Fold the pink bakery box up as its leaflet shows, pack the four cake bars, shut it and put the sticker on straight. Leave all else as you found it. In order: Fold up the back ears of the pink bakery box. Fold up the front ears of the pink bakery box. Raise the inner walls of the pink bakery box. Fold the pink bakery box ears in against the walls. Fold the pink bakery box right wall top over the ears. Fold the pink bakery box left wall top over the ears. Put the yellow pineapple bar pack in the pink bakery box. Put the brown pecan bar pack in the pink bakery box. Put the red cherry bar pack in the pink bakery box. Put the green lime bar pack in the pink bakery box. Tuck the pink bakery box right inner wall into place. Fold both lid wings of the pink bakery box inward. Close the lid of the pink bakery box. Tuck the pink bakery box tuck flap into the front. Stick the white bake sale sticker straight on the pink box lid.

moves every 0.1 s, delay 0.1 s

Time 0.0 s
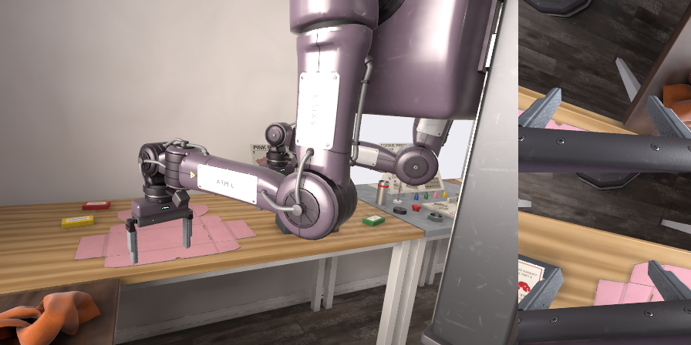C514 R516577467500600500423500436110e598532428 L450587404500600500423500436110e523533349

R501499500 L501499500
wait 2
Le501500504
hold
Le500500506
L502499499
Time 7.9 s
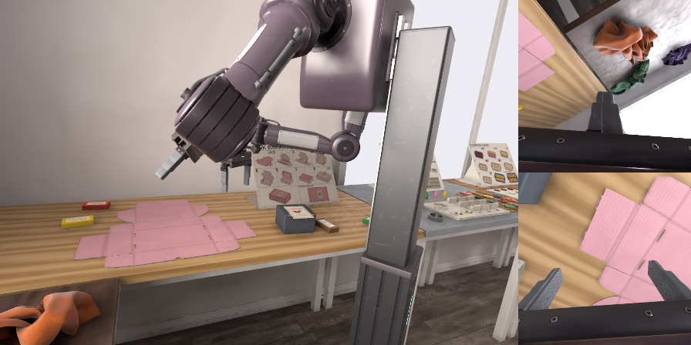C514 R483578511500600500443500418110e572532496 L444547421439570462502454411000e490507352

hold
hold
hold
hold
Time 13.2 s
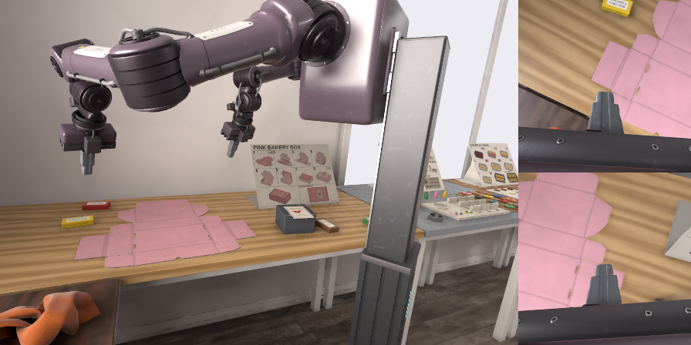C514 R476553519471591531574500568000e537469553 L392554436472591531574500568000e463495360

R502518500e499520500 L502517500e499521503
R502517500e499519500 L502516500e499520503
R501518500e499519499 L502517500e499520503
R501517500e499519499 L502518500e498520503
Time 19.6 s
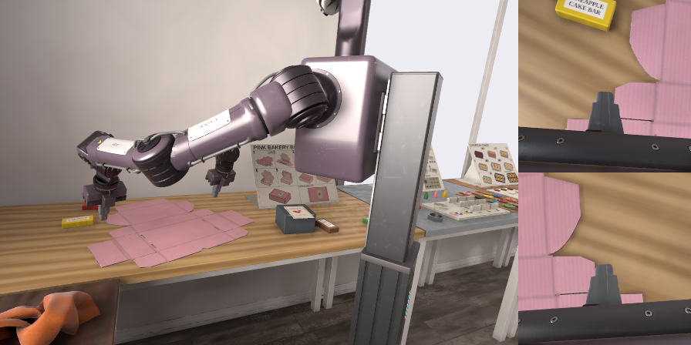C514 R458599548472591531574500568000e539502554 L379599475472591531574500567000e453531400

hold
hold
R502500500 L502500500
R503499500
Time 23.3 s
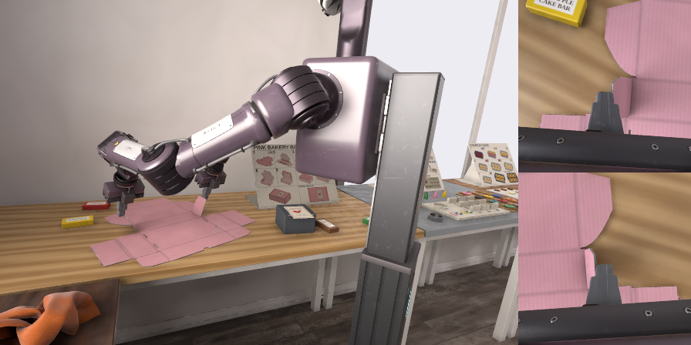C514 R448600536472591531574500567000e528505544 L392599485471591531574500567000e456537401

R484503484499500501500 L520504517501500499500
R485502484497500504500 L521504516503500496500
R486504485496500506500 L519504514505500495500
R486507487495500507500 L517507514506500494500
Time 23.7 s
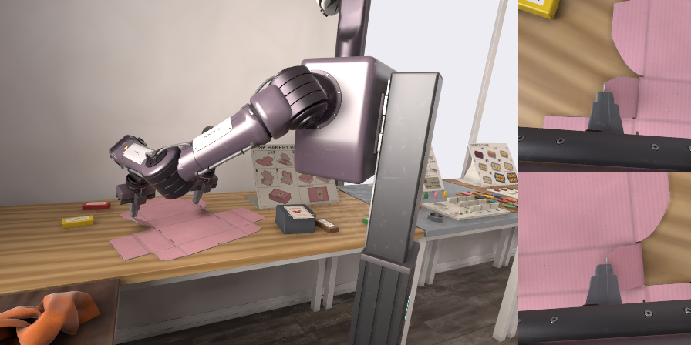C514 R441602529468591528574506566000e524508539 L400602492476590535574494567000e458539403

R487511488494499507500 L515511513506500494500
R490515490494499506500 L512514510505500494500
R493517493495500506500 L510516508505500494500
R496518495496500506500 L507517505505500495500
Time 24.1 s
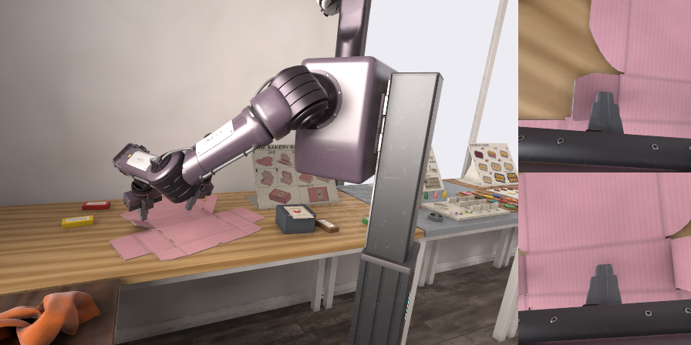C514 R435609524460589520573518566000e525513539 L405608497484589543573481566000e460542405

R501514499497500504500 L503514499503500497500
R515495510502500497500 L491495488498500503500
R529476519508500491500 L480477475492500510500
R540475520510500489500e505478511 L476475463490500512500e494491483
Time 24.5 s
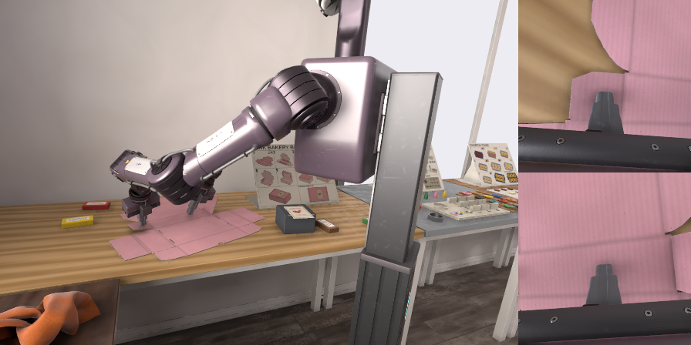C514 R441607528463590523573514566000e528511542 L400607492480590540573487567000e459541402

R549486514509500490500e509484513 L482485455491500510500
R550494499506500494500e512491514 L498495452494500505500
R548499483503500497500 L513499453498500502500
R546500475 L521500453
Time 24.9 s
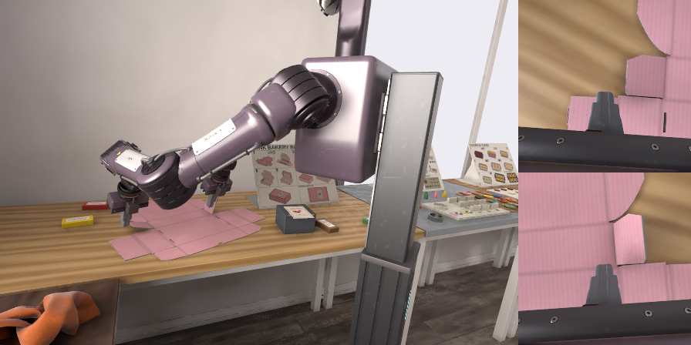C514 R461604528471590531574501567000e533506549 L399604471472591532574500567000e460540385

R546501472 L524500453
R545501472 L524501454
R544501472 L524502455
R544502471e493498495 L524501455
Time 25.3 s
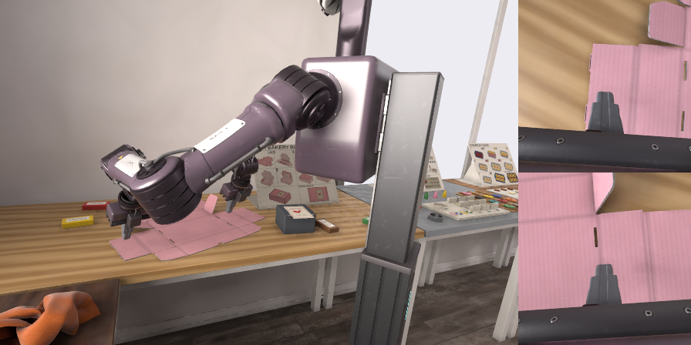C514 R481604516471590531574500567000e536509551 L409604450471590532574500567000e467535363

R542502472e484488489 L523501456
R535500478e483487487 L519501463
R527500484e486491488 L514500473
R515501493e492494494 L508500487
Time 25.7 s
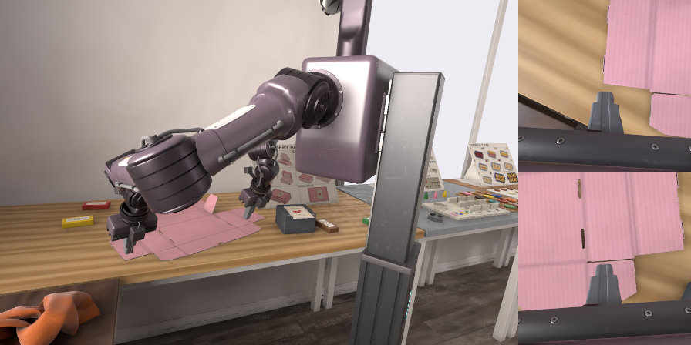C514 R497605505471590532574500567000e529504546 L417605434472590532574500567000e473523348

R505500499
L502500501
hold
hold
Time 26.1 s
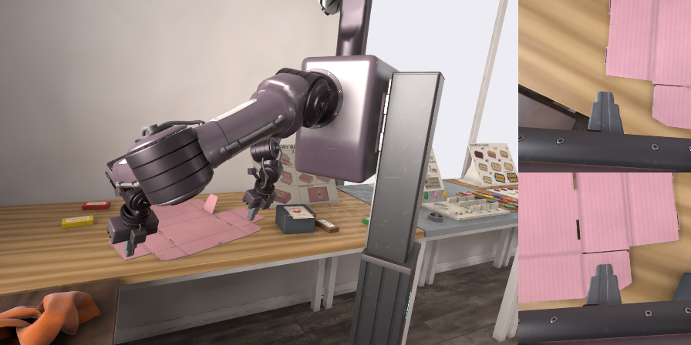C514 R497605505472591532574500567000e529504545 L418605433472591532574499567000e473522347

hold
R501499499 L501498499
R501499499 L501498499
hold
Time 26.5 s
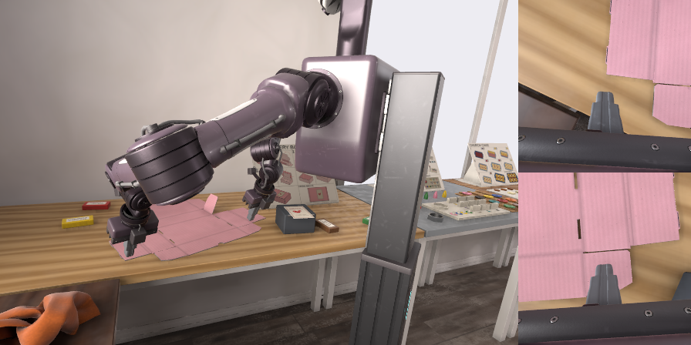C514 R497605505472590532574500567000e529504545 L418605433472591532574499567000e473521347

hold
R504487511e507485508 L500491506
R504476524e517473519 L499483514
R493478537e528475525 L499480523
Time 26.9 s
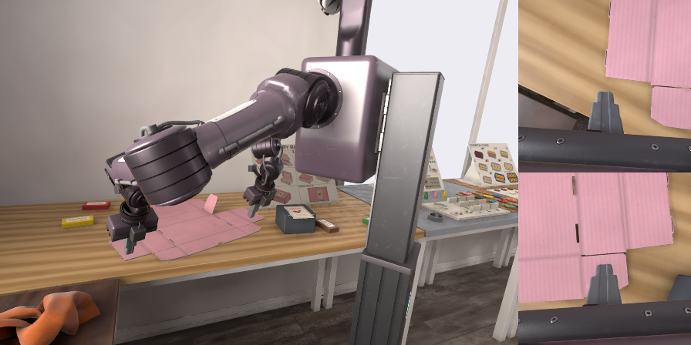C514 R498600510471590532574500567000e532498549 L417602435472590532574499567000e472523349

R479487545e530481523 L498480529500500499500
R467496547e524489516 L495486533501500498500
R461503545e514498509 L494492534503500497500
R460507544e504501503 L494497535503500496500
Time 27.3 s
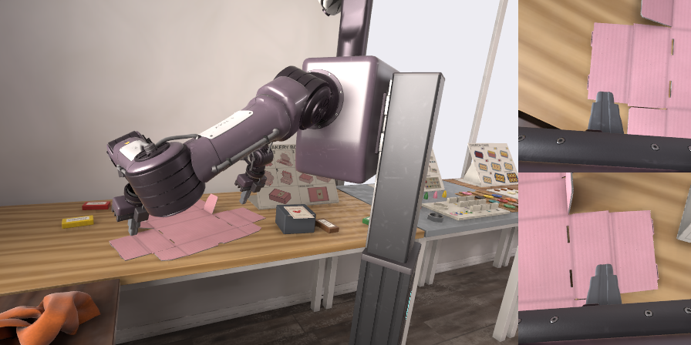C514 R484597530472591532574500567000e542493556 L415595450475590534574496567000e467531360

R460509542499500500500 L494499535503500497500
R460517538 L495499536503500497500
R463525532 L495499536503500497500
R474529518 L495500536504500496500
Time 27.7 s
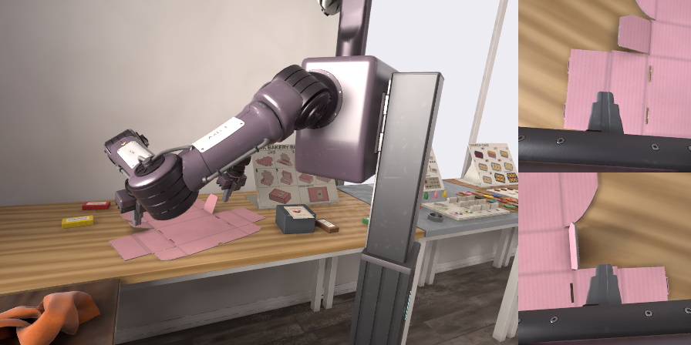C514 R466605547472591531574500567000e539497554 L412596466480590538574489567000e462538374

R485527504 L494500535504500496500
R488517492 L494499535503500497500
R487507486 L495500535503500497500
R485502484 L496504535503500497500
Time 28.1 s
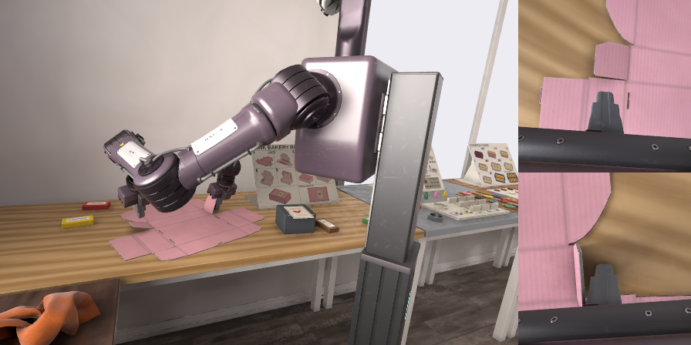C514 R459613546472591531574500567000e533504549 L408596482485589543573481566000e459539389

R485500484 L496510533503500498500
R485500484 L498517529502500499500
R484499484e483504481 L500522523501500499500
R484499484 L501521516
